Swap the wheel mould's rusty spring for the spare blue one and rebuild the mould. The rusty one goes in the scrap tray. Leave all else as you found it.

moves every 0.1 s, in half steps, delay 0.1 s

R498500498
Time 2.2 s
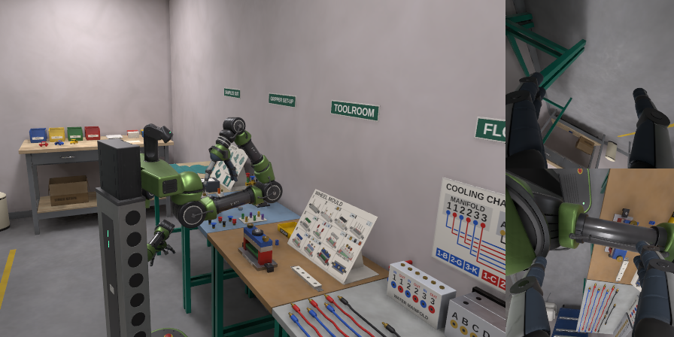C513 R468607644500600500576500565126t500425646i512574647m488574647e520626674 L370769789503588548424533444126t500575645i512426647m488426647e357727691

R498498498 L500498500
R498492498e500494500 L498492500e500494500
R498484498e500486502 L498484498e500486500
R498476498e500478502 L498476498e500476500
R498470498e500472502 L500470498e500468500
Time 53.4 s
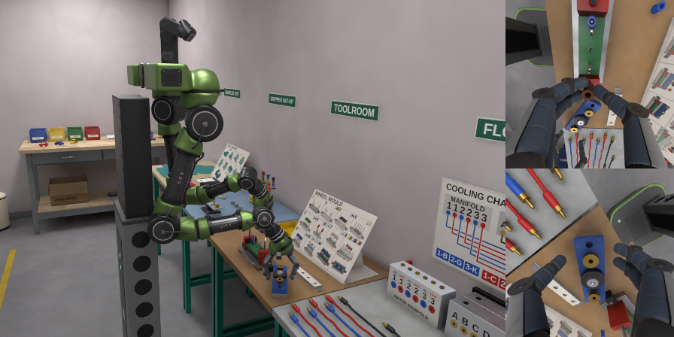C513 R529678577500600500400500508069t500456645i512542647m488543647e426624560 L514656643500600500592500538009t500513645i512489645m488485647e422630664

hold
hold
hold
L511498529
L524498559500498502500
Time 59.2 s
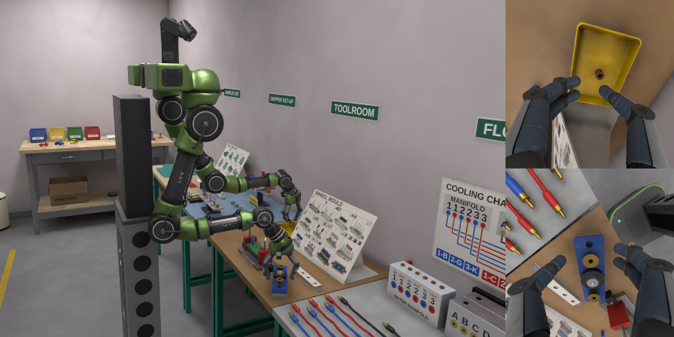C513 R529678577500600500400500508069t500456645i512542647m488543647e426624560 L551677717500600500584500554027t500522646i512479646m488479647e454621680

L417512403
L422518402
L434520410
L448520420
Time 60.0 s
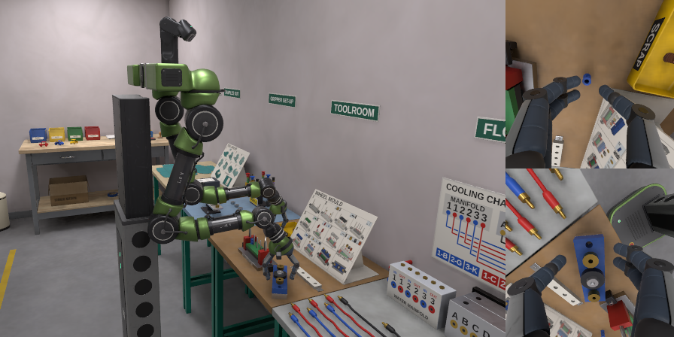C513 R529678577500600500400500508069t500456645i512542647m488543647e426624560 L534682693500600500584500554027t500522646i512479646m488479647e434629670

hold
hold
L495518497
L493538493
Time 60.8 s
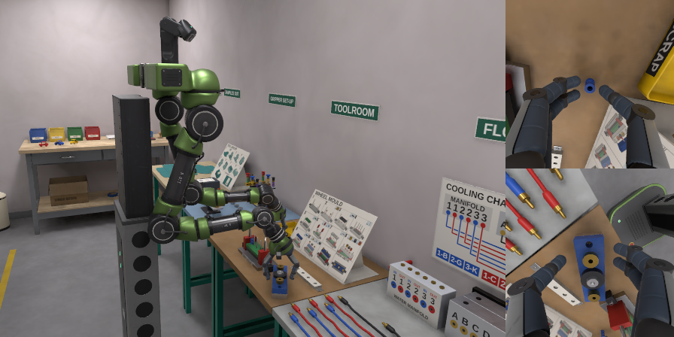C513 R529678577500600500400500508069t500456645i512542647m488543647e426624560 L533692692499600500584501554027t500522646i512479646m488479647e434629670

L498520500
hold
hold
hold
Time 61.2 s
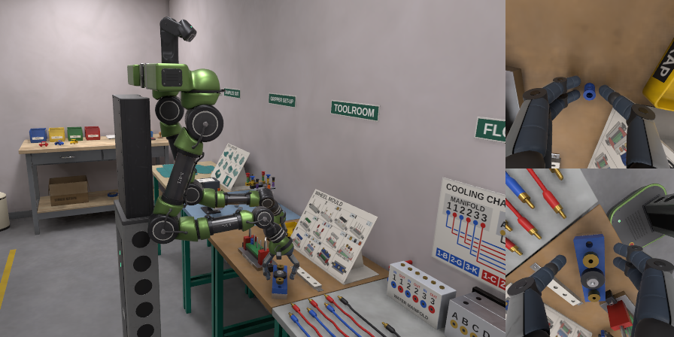C513 R529678577500600500400500508069t500456645i512542647m488543647e426624560 L533695692500600500584500554027t500522646i512479646m488479647e434629670

Lt500495500i500504500m500504500
Lt500494500m500505500
Lt500494500i500505500m500505500
Lt500496500i500505500m500505500
Lt500498499i500501500m500501500
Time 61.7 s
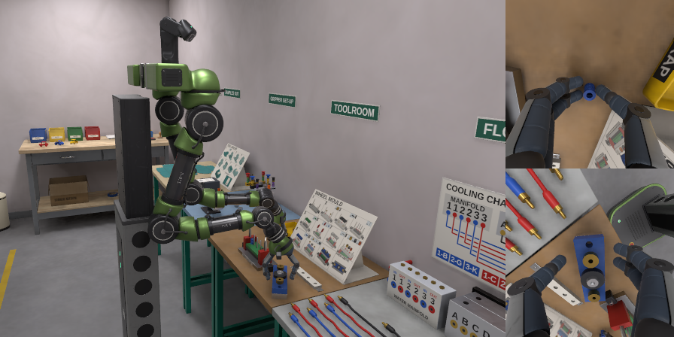C513 R529678577500600500400500508069t500456645i512542647m488543647e426624560 L533695692500600500584500554016t500516646i512483646m488484647e434629670

Lt500495498i500503499m500503499
Lt500493498i500504499m500505499
Lt500494498
hold
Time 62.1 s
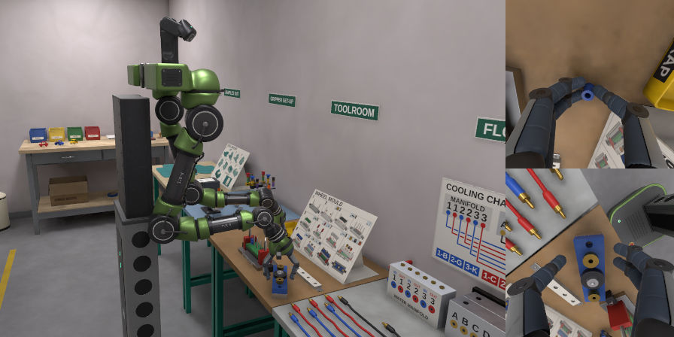C513 R529678577500600500400500508069t500456645i512542647m488543647e426624560 L533695692500600500584500554010t500512645i512487646m488484647e434629670

Lt500497499m500506498
L498496500t500498500i500499500m500505498
L498490500t500499500m500504498
L498478500t500499500m500503499
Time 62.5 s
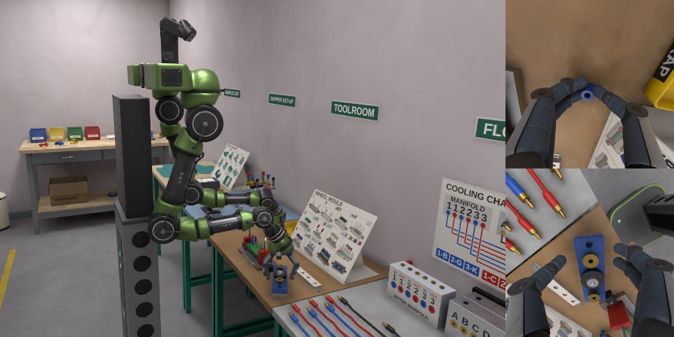C513 R529678577500600500400500508069t500456645i512542647m488543647e426624560 L533694692500600500584500554010t500513645i512487645m488485647e434629670

L498462498t500499500i500498501
L498448498
L498434498t500499500
L498428500m500502499
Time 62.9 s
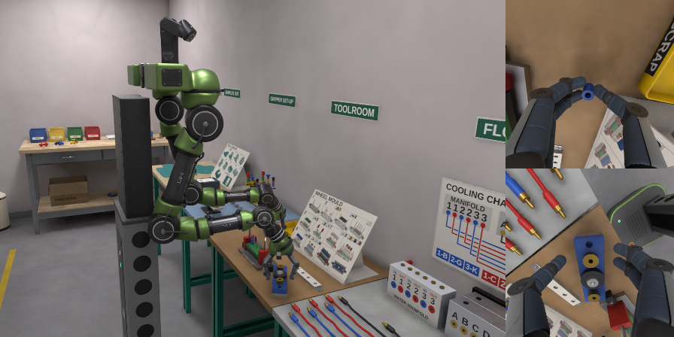C513 R529678577500600500400500508069t500456645i512542647m488543647e426624560 L533687692500600500584500554012t500514646i512486646m488485647e433629670

L498444500
L500468500498498500500i500499500
Lt500499499
hold
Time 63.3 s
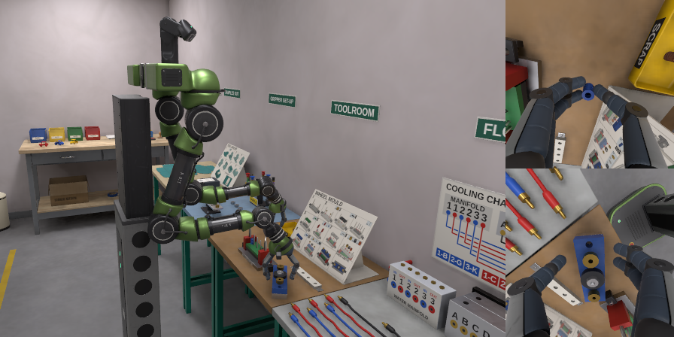C513 R529678577500600500400500508069t500456645i512542647m488543647e426624560 L533680692500600500584500555012t500514646i512485646m488484647e433629670

L498498500500500500500
Lt500498499i500501499m500503499
L495486493t500495498i500503499m500505498
L488466480502502500500i500503499m500506498
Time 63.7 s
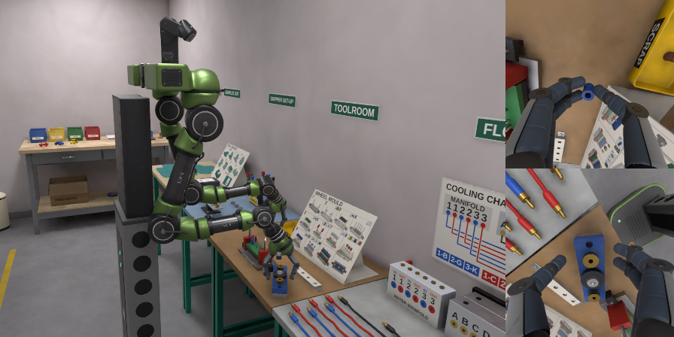C513 R529678577500600500400500508069t500456645i512542647m488543647e426624560 L533679692500600500584501555011t500513645i512486646m488485646e433629670

L484438466
L480414453502504500500
L476404441500504500500
L470404430500506500500
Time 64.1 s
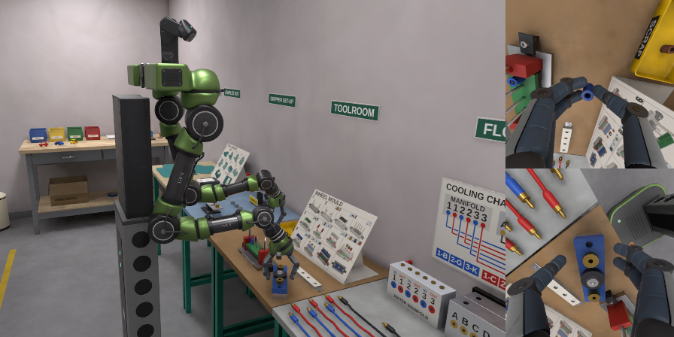C513 R529678577500600500400500508069t500456645i512542647m488543647e426624560 L530667685500600501585499553009t500512645i512488645m488485646e431629669

L466418419498506500500
L459442403498506502500
L455466392498506502500
L452484386500508502500
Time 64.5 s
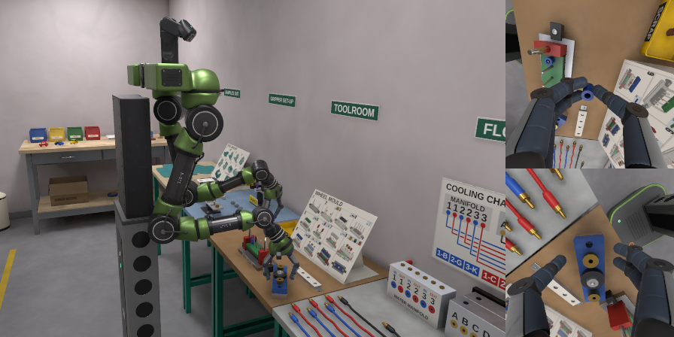C513 R529678577500600500400500508069t500456645i512542647m488543647e426624560 L524656669500600500587500550009t500512645i512488645m488485646e428630666

L450494385500508500500
L452498386500508500500
L456506398498506500500
L464514417498506500500
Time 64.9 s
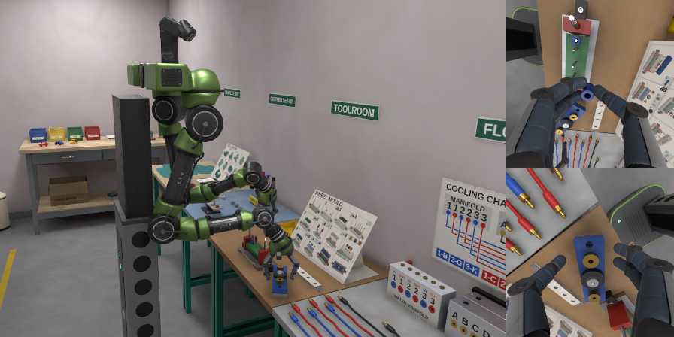C513 R529678577500600500400500508069t500456645i512542647m488543647e427624560 L517655650500600501589499546009t500512645i512488645m488485646e424630664

L474516444
L485512470
hold
hold
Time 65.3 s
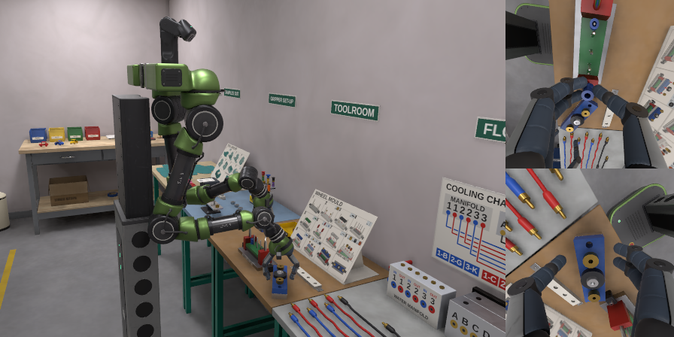C513 R529678577500600500400500508069t500456645i512542647m488543647e427624560 L514657643500600501590500545009t500512645i512488645m488485646e422630664

hold
L498522500498498500500
L498548502498496500500
L498574502
L498586500
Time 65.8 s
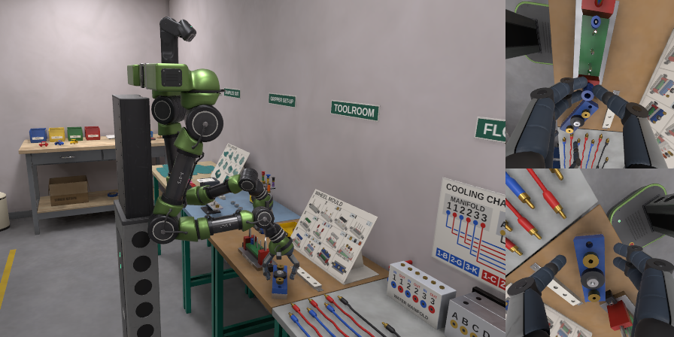C513 R529678577500600500400500508069t500456645i512542647m488543647e426624560 L514662643500600500589500546009t500512645i512488645m488485646e420631664

L498578500500498500500
L498562500
L498546500
L498538500
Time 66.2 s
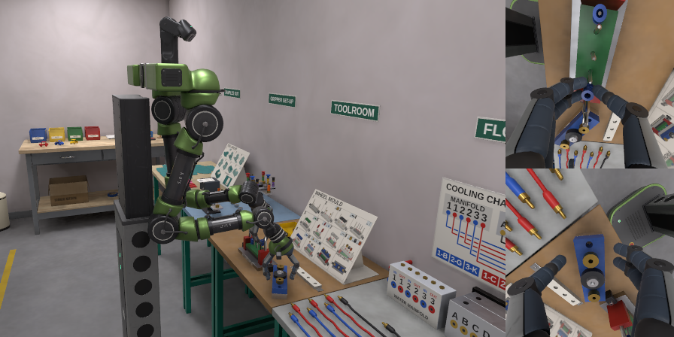C513 R529678577500600500400500508069t500456645i512542647m488543647e426624560 L514675643499600500588501547009t500512645i512488645m488485646e419631665

L498534500
L498528500
L498520500
hold
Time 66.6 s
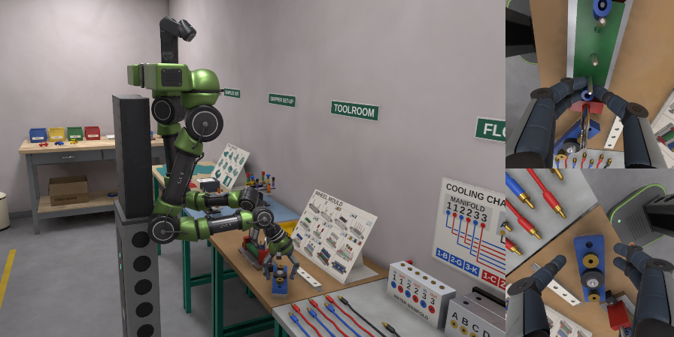C513 R529678577500600500400500508069t500456645i512542647m488543647e426624560 L514681643499600500588501547009t500512645i512488645m488485646e418631665

hold
hold
hold
R498498500500498500500t500498501i500502500m500502500 L498498500500498500500t500498500m500503499
R498498500500496500500 L498498500500496500500t500499500m500501500
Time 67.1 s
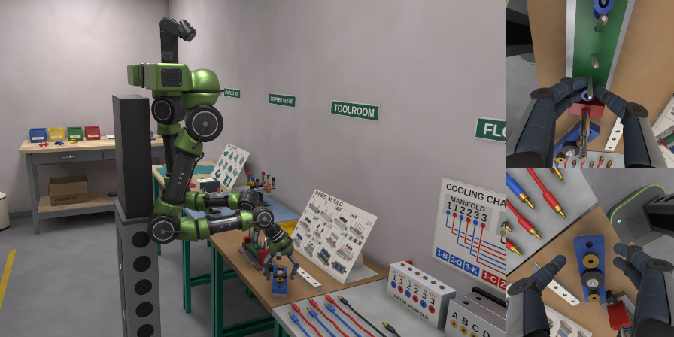C513 R529678577500600500400500508070t500455645i512543647m488543647e426624560 L514682643500600500588501547009t500513645i512488645m488485646e418631665

R498498500500496500500t500499500 Lt500502500i500498500m500498500
R498498500 Lt500503500i500497500m500497500
L498498500500498500500t500504500i500495500m500496500
L498494500t500509500i500491501m500492500
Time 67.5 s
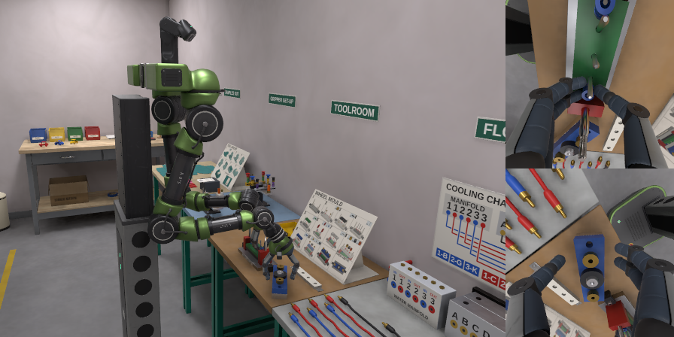C513 R529678577500600500400500506072t500455645i512544647m488544647e426624561 L514682643499600500588501548015t500516645i512485645m488482647e418631665

L498468500500500500500t500517500i500483501m500485500
L498436500500502500500t500523500i500476501m500478500
L498402500t500522501i500477501m500480500
L500382498500504500500t500515500i500485500
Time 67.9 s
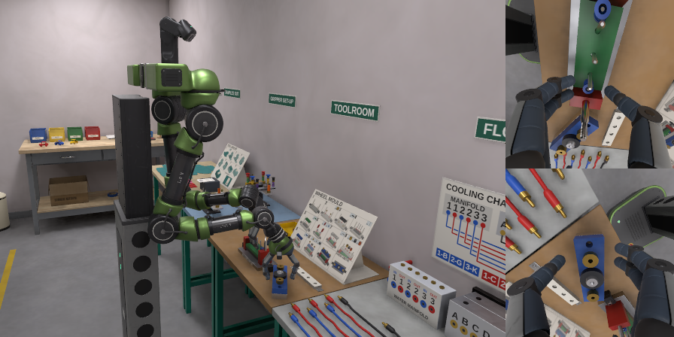C513 R529678577500600500400500506072t500455645i512544647m488544647e426624561 L514673643500600500588501548059t500538646i512463647m488462647e419631665

L506386487500510500500
R498500500500502500500 L513404471500520500500
L528438449500530500500
L537470431500538500500i500499500
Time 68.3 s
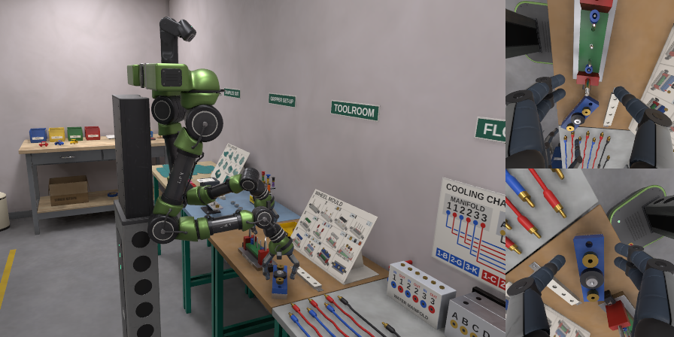C513 R529678577500600501400500507072t500455645i512544647m488544647e427624560 L516656639500600500592500539072t500545645i512456647m488456647e425630662

L545490419500544500500
L547500417500546500500
R498498500500502500500 L547522419500546500500
L544548424500542500500
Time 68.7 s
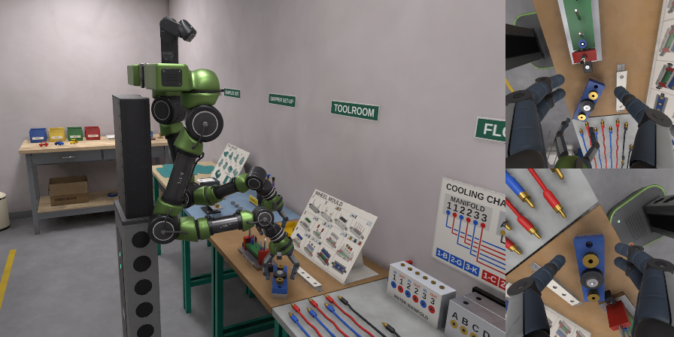C513 R529678577500600500400500508072t500455645i512544647m488544647e427624560 L525656625499600500599501514073t500545645i512456647m488456647e434628657

L536580435498536500500
L528602449498528498500
L518602462498522498500
L512588474498516498500
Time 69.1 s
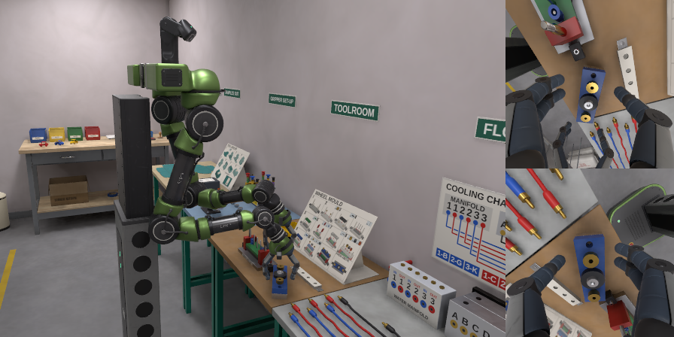C513 R529678577500600500400500508072t500455645i512544647m488544647e427624560 L531671615499600501600501495073t500545645i512456647m488456647e438627655

L506556485
R498500500 L501528494
L500508498
L498502500500500498500
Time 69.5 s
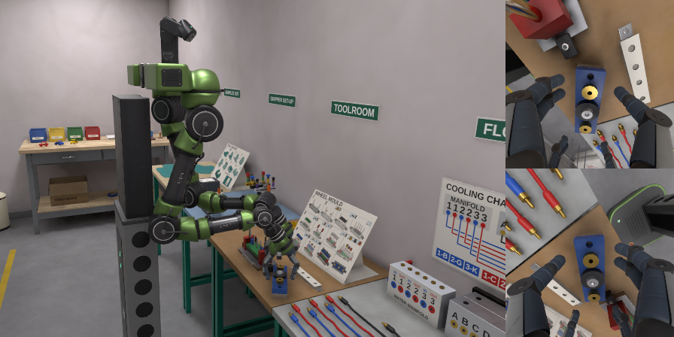C513 R529678577500600500400500508072t500455645i512544647m488544647e427625560 L532678613499600500600501491073t500545645i512456647m488456647e438627654

hold
hold
R496524501500502500500 L498524500
R496550501 L498550498
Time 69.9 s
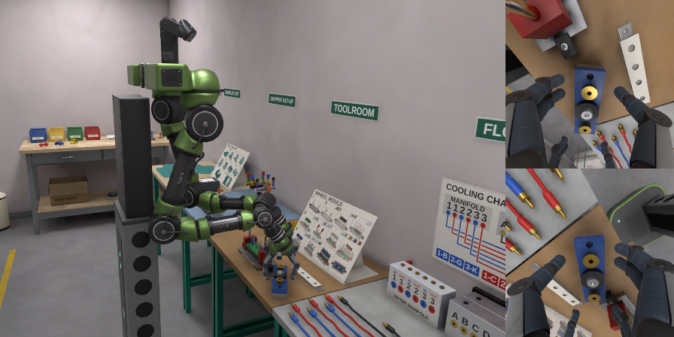C513 R529679577500600501400500508072t500455645i512544647m488544647e427625560 L532679613500600500600500491073t500545645i512456647m488456647e438627654

R496574501498502500500 L496576499
R498580500 L496582501
R498568500 L496570501500500498500
R496550501500500498500 L498550500
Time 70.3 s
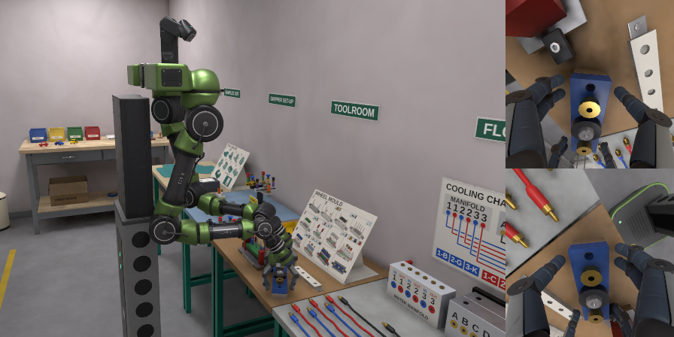C513 R529692577499600500400499509072t500455645i512544647m488544647e428625560 L532692613499600500600501491073t500545645i512456647m488456647e438626654

R496526503 L498528500
hold
R498502500
hold
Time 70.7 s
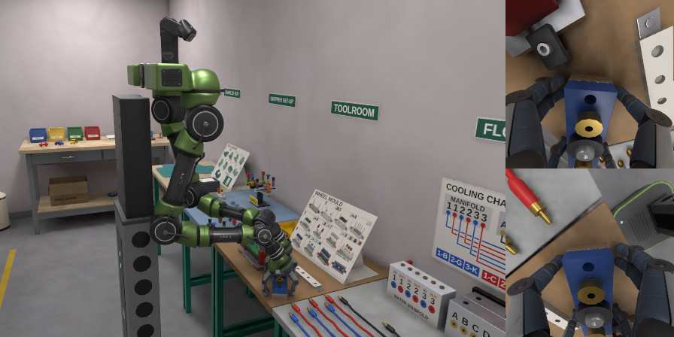C513 R528695577500600500400500509072t500455645i512544647m488544647e428625560 L532696613500600500600500491073t500545645i512456647m488456647e439626654

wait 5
L498498502
hold
hold
Rt500505500i500495500m500495500 Lt500495500i500505500m500505500
hold
Rt500505500i500495500 Lt500495500i500505500m500505500
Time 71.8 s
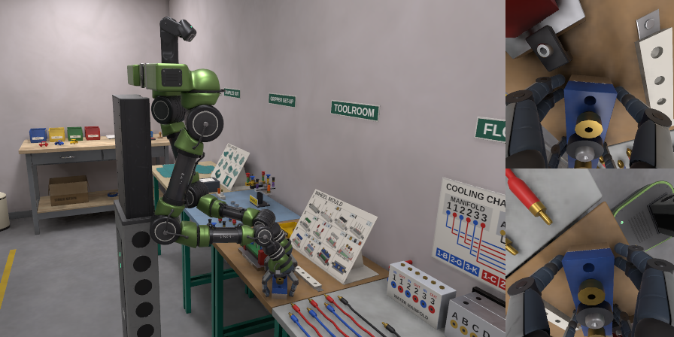C513 R529696577500600500400500509066t500458645i512541647m488541647e428625560 L532696613500600500600500491067t500542645i512459647m488459647e439626654

Rt500505500i500495500m500495500 Lt500495500i500505500m500505500
Rt500505500i500495500m500495500 Lt500495500i500505500m500505500
Rt500505500i500495500m500495500 Lt500495500i500505500m500505500
Rt500505500i500495500m500495500 Lt500495500i500505500m500505500
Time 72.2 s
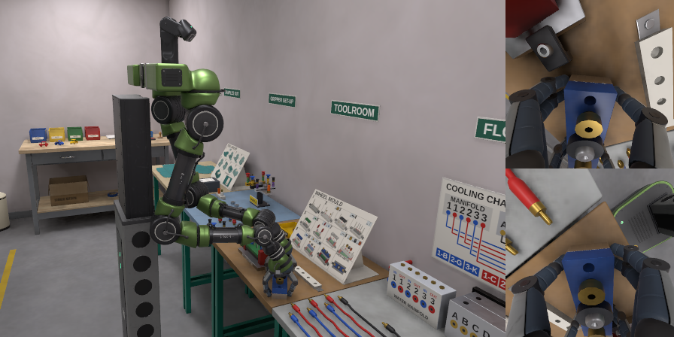C513 R529696577500600500400500509055t500463645i512536647m488536647e428625560 L532696613500600500600500491056t500537645i512464647m488464647e439626654

Rt500501500i500495500m500495500 Lt500495500i500505500m500505500
Ri500499500m500499500 Lt500496499i500503499m500504499
Rt500510498i500493498m500493498 Lt500486497i500511498m500511498
Rt500521495i500486497m500485497 Lt500476493i500518496m500518496
Rt500528492i500480495m500479495 Lt500474492i500520495m500520495
R498494500 L498494500t500473492i500521495m500522495
R496486501i500479495m500478495 L496486501t500474492i500522495
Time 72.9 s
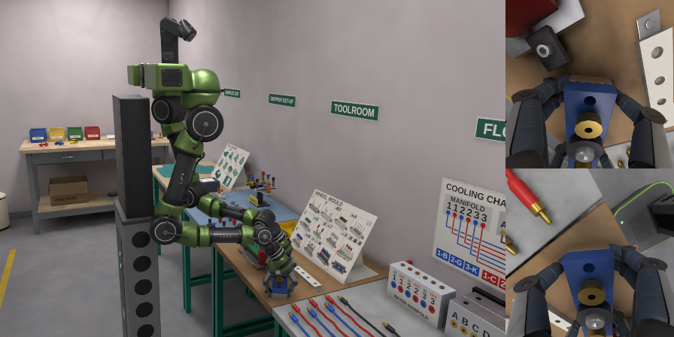C513 R529696577500600500400500509050t500466645i512533646m488533647e428625560 L532696613500600500600500491050t500533645i512466646m488466646e439626654

R496474501t500526492 L496474501
R498458500 L498458500
R498456500 L498454500
R496462501 L498462500
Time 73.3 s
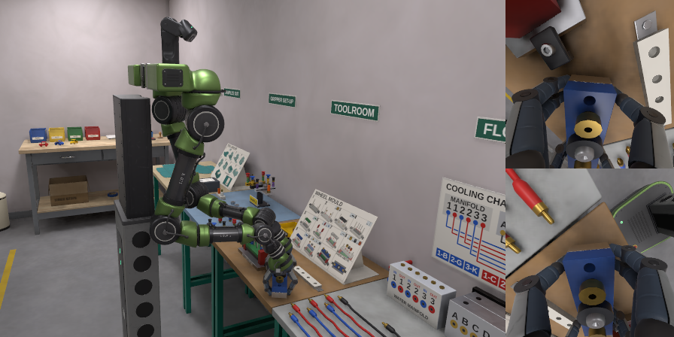C513 R529692577500600500400500509050t500466645i512533646m488534647e427625560 L532693613500600500600500491050t500533645i512466646m488466647e438627654

hold
hold
hold
R498494502
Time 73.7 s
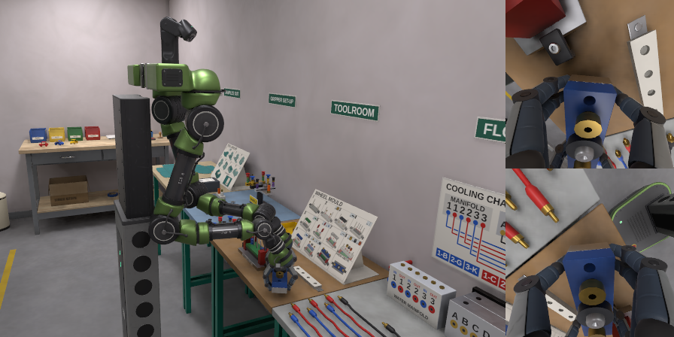C513 R529689577500600500400500509050t500466645i512533646m488533647e427625560 L532690613500600500600500491050t500533645i512466646m488466647e438627654

L496492501
R496484503 L496484501
R496470501 L496470501
R496448501 L496448501
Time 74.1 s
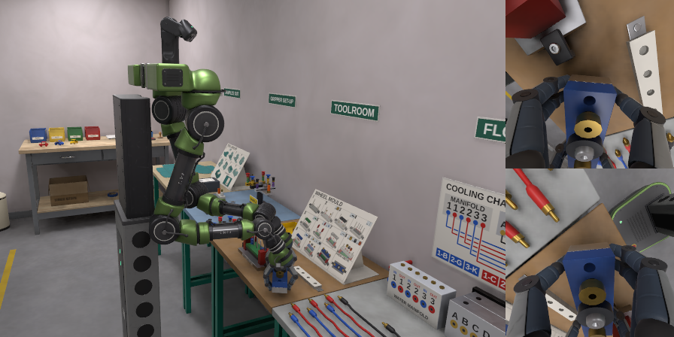C513 R529688577500600500400500509050t500466645i512533646m488534647e427624560 L532688613500600500600500491050t500533645i512466646m488466647e438627654

R496428501 L498426500
R496408501 L498408500
R496394503 L496396503
R495390509500498500500 L493390509500498500500
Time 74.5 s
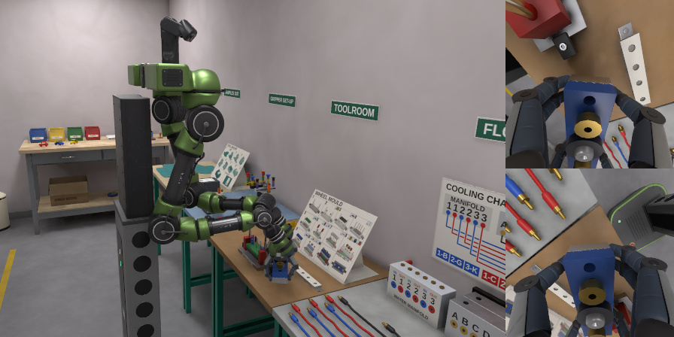C513 R529675577500600500400500509050t500466645i512533646m488533647e426624560 L532675613500600500600500491050t500533645i512466646m488466647e438627654

R493392519500494500500 L487390520500496500500
R489408542500488500500 L475406543500490500500
R483428566500482500500 L463428567500482500500
R478454587500478502500 L452456587502478500500
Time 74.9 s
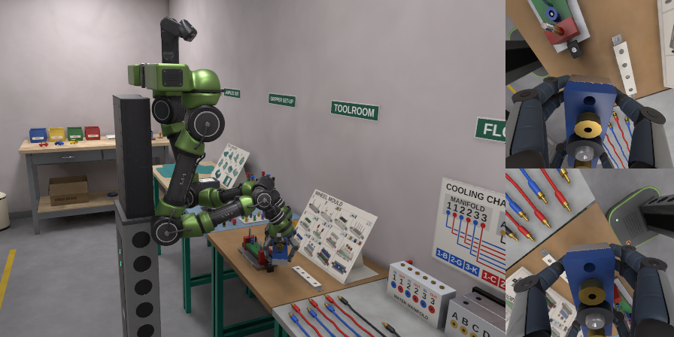C513 R528659582501600500400501504050t500466645i512533646m488533647e430625557 L529660619500600500600500496050t500533645i512466646m488466647e436627656

R476474599500476502500 L445476596500474500500
R475488604500474502500 L442488601500474502500
R477492605500474500500 L442494603500474500500
R475494606502474500500 L444496601502474500500
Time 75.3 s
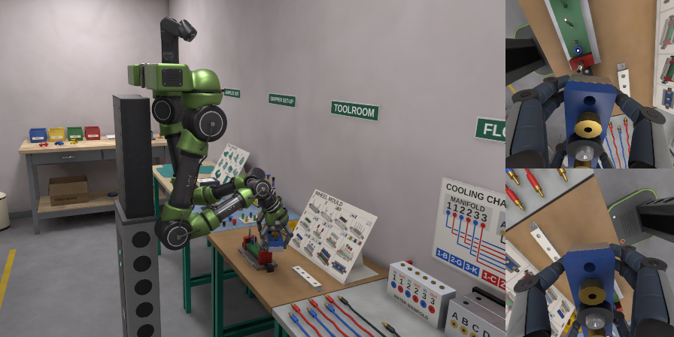C513 R524657599500600499401500489050t500466645i512533646m488533647e438627552 L520657635500600500599500511050t500533645i512466646m488466647e426630662

R475494606502474500500 L444496601502472500500
R475494606502472502500 L444496599500472500500
R476492608502472502500 L444494599500472500500
R476492608502472502500 L443496597500474500500
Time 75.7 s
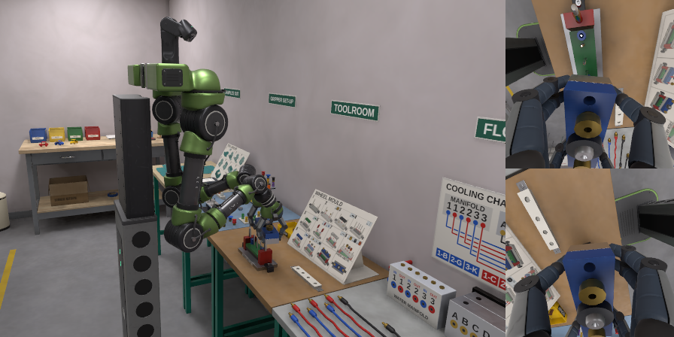C513 R521657617500600500404500473050t500466645i512533646m488533647e447629554 L511657652500600500596500527050t500533645i512466646m488466647e415631667

R475494604502474500500 L445496595502474500500
R477494591502478500500 L451496581502478500500
R480494574502482500500 L460494566502482500500
R488492547500488502500 L474494541500488500500
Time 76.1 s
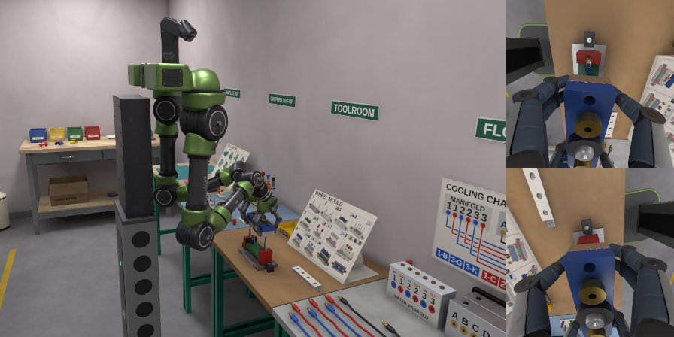C513 R517657634500600500408500461050t500466645i512533646m488533647e455630559 L503657667500600500592500539050t500533645i512466646m488466647e405631668

hold
L494496503
hold
hold
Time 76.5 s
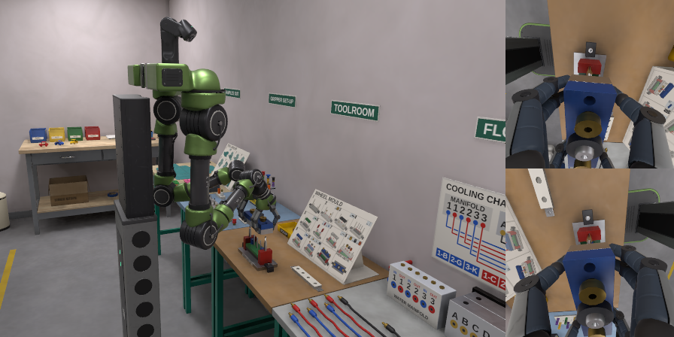C513 R516657637499600500409499458050t500466645i512533646m488533647e456631561 L501657670500600500591500542050t500533645i512466646m488466647e404630668

hold
hold
R498500500 L498500498
R498506498 L498506498
R498512498 L498512498
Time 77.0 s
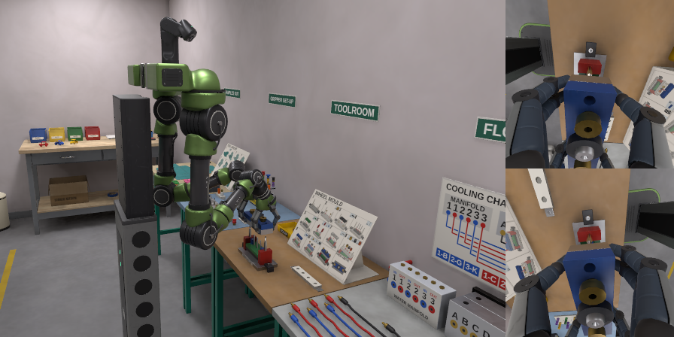C513 R516658636499600500409499458050t500466645i512533646m488533647e456631561 L501658670500600500591500542050t500533645i512466646m488466647e404630668

R498518498 L498518498
R498526498 L498526498
R498536498 L498536498
R496540499 L498540498502500500500
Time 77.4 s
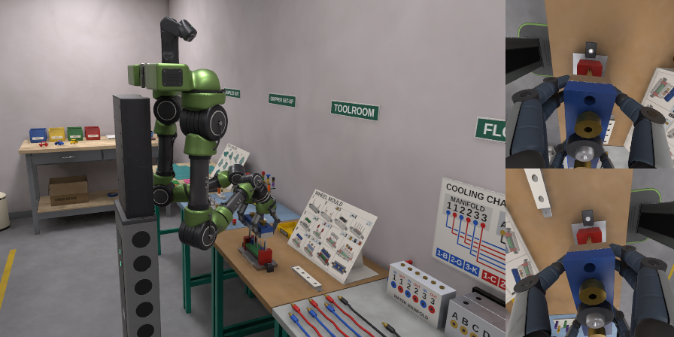C513 R517663636499600500409499458050t500466645i512533646m488533647e455630560 L501663669500600500591500542050t500533645i512466646m488466647e402630668

R496542499 L498542498
R498542498 L498542498
R498542498 L498542498
R498538500 L498540498
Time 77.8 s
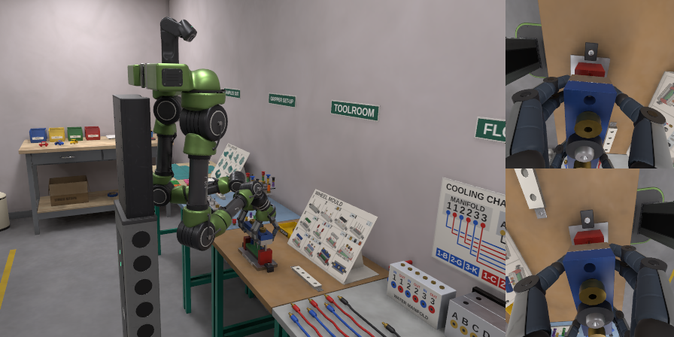C513 R517671636499600500409499458050t500466645i512533646m488533647e454630558 L501671669500600500591500542050t500533645i512466646m488466647e401630668

R498534498 L498534498
R498520498 L498520498
hold
R496498499500500498500
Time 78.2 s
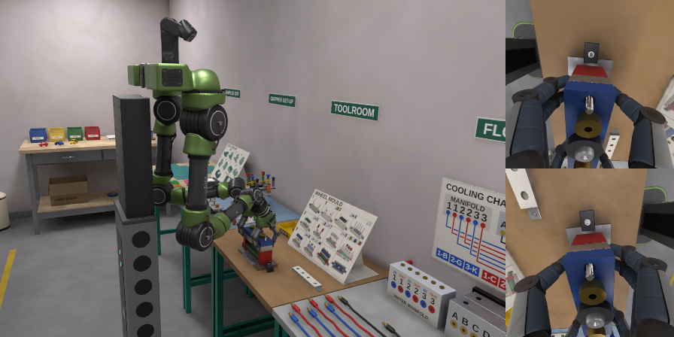C513 R517676636499600500409499458050t500466645i512533646m488533647e454630557 L502677669500600500591500542050t500533645i512466646m488466647e400630668

hold
hold
R498494500
hold
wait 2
